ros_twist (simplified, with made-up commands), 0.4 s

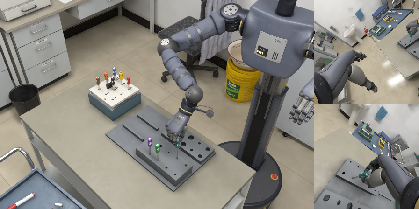R 606 -140 1029, 0 0 -100, 99 -13 0, 6, tips 15 31 124, 16 60 125, 6 44 69, -10 40 61, -21 41 55. L 458 256 1341, 0 0 -100, -98 19 0, 96, tips 15 12 123, 21 -106 124, 4 -106 125, -13 -107 122, -28 -104 102. Base. Camera 1413 362 2143, -58 -44 -69, -60 80 0

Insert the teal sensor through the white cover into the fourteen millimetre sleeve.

right_twist: {linear: {x: -0.004, y: -0.028, z: 0.202}, angular: {x: 0.00, y: 0.00, z: -0.01}}
right_gripper: {position: 0.000}
right_thumb: {thumb_x: 0.000, thumb_y: -0.020, thumb_z: 0.006}
right_index: {index_x: -0.003, index_y: 0.019, index_z: 0.008}
right_middle: {middle_x: 0.000, middle_y: 0.000, middle_z: -0.007}
right_ring: {ring_x: 0.000, ring_y: 0.001, ring_z: -0.004}
right_little: {little_x: -0.001, little_y: 0.000, little_z: -0.006}
left_twist: {linear: {x: 0.000, y: 0.000, z: 0.000}, angular: {x: 0.00, y: 0.00, z: 0.00}}
left_gripper: {position: 0.096}
left_thumb: {thumb_x: 0.000, thumb_y: 0.000, thumb_z: 0.000}
left_index: {index_x: 0.000, index_y: 0.000, index_z: 0.000}
left_middle: {middle_x: 0.000, middle_y: 0.000, middle_z: 0.000}
left_ring: {ring_x: 0.000, ring_y: 0.000, ring_z: 0.000}
left_little: {little_x: 0.000, little_y: 0.000, little_z: 0.000}
cmd_vel: {linear: {x: 0.000, y: 0.000}, angular: {z: 0.000}}
